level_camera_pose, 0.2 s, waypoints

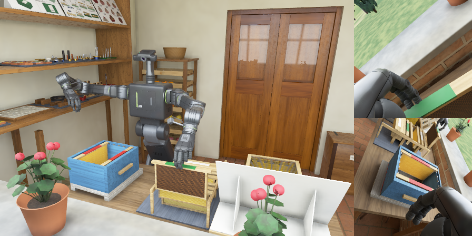R -664 414 1626, 0 100 0, 74 0 -67, 28, tips 15 25 124, 23 67 126, 7 68 125, -10 40 66, -21 39 59. L 21 500 1008, -2 100 -5, 35 6 94, 16, tips 15 -30 124, 24 -61 125, 6 -61 125, -10 -42 56, -22 -42 51. Base. Camera 785, 0 27 96, 100 -1 0
R334603656500600500574500433028t500500500i500500500m500500500r500500500l500500500 L505625502498600495535506594016t500500500i500500500m500500500r500500500l500500500 B500500500

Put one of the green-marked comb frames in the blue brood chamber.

R334603656500600500574500433027l499500499 L500615506498600495542506591001t503473489i497514495m499512494l501500500
